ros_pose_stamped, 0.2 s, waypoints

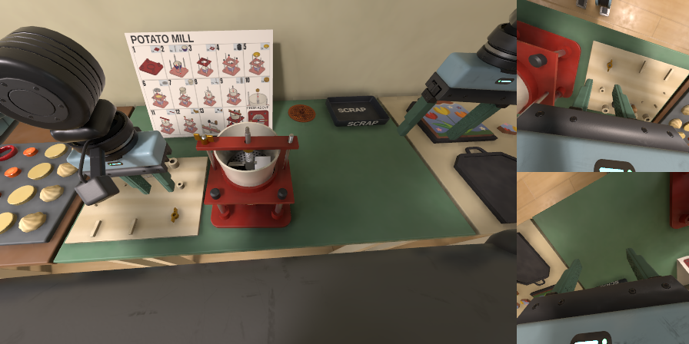R 420 -347 223, 0 -1 -100, 18 98 -1, 81. L 371 183 153, 0 -1 -100, -4 100 -1, 37. Base. Head -4 56. Camera 194 -5 452, 55 -4 -83, -7 -100 0
right_pose: {position: {x: 0.4201, y: -0.3465, z: 0.2230}, orientation: {x: -0.089, y: -0.996, z: 0.004, w: 0.001}}
right_gripper: {position: 0.0813}
left_pose: {position: {x: 0.3712, y: 0.1835, z: 0.1533}, orientation: {x: 0.020, y: -1.000, z: 0.003, w: 0.002}}
left_gripper: {position: 0.0367}
base: {forward: 0.0000, left: 0.0000, turn_left: 0.000}
head: {pan: -0.065, tilt: 0.984}

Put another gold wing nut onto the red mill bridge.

right_pose: {position: {x: 0.4202, y: -0.3466, z: 0.2234}, orientation: {x: -0.090, y: -0.996, z: 0.004, w: 0.001}}
left_pose: {position: {x: 0.3642, y: 0.1980, z: 0.1073}, orientation: {x: -0.028, y: -1.000, z: 0.003, w: 0.002}}
left_gripper: {position: 0.0337}
head: {pan: -0.065, tilt: 0.982}
